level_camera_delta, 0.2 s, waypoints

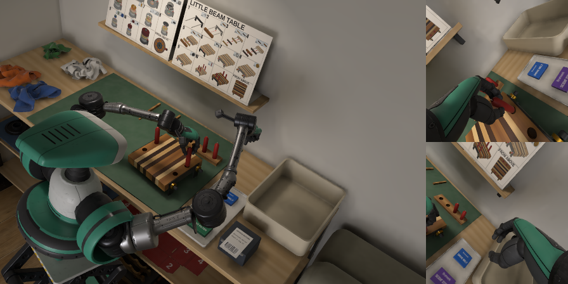R 262 1092 1205, 0 100 0, 42 0 91, 26, tips 15 26 125, 24 68 126, 7 67 125, -10 40 66, -21 39 60. L 72 1239 1289, 3 100 1, -87 3 -50, 13, tips 15 -31 124, 23 -60 125, 6 -59 125, -10 -43 56, -22 -42 51. Base. Camera 2232, 9 67 74, 99 -14 0

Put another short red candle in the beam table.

R500500500500500500501t500500500i500500500m500501500r500500499l500500500 L499504500500500500487t502487497i498509497m500503499r500500500l500500500 B500500500
